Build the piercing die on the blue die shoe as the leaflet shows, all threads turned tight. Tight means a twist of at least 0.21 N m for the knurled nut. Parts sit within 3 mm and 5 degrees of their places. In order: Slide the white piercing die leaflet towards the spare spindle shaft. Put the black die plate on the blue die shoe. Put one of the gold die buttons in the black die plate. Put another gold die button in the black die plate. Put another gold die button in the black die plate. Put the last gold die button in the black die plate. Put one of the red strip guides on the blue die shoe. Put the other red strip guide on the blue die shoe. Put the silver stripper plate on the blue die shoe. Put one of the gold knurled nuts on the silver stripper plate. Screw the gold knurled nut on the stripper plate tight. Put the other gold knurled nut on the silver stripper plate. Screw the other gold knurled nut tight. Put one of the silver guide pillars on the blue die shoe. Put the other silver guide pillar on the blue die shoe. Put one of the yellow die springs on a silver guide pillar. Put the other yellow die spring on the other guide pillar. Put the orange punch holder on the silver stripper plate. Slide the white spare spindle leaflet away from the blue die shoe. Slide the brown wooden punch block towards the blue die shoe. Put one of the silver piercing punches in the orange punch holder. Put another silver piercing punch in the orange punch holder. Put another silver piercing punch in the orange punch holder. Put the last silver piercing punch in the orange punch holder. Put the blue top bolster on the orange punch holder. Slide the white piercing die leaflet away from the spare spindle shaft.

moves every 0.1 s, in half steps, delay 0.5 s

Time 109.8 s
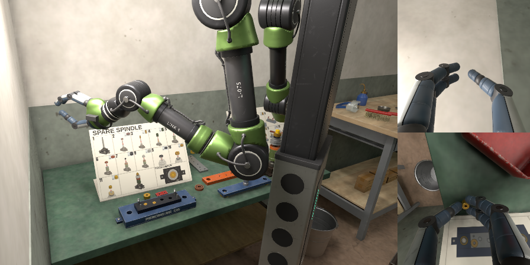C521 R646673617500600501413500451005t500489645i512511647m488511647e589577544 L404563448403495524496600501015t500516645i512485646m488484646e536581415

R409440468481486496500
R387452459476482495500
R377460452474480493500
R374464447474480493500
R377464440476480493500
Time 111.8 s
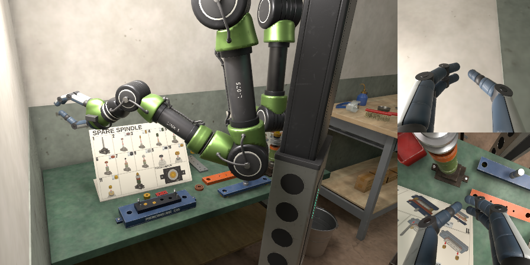C521 R572640581526591468442488419005t500488645i512510647m488511647e573583503 L404564448403495524496600502015t500516645i512485646m488484646e536581415

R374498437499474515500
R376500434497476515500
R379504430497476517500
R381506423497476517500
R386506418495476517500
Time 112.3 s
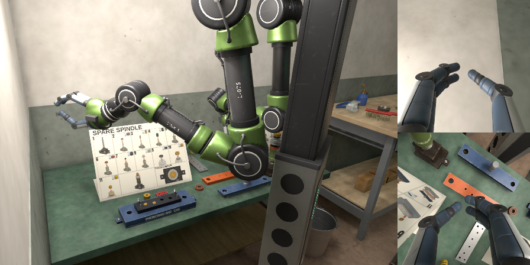C521 R546637569527592473460485409005t500488645i512510647m488510647e580582503 L404564448403495524496600502015t500516645i512485646m488484646e536581415

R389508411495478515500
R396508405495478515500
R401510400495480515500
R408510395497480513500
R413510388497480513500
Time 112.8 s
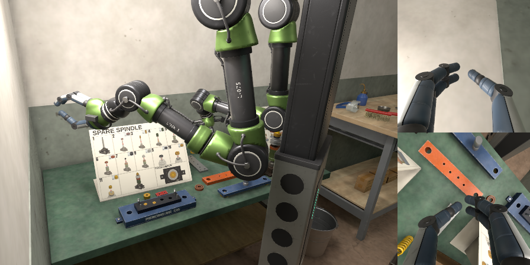C521 R520637556522595477479482404005t500488645i512510647m488510647e580583510 L404564448403495524496600502015t500516645i512485646m488484646e536581415

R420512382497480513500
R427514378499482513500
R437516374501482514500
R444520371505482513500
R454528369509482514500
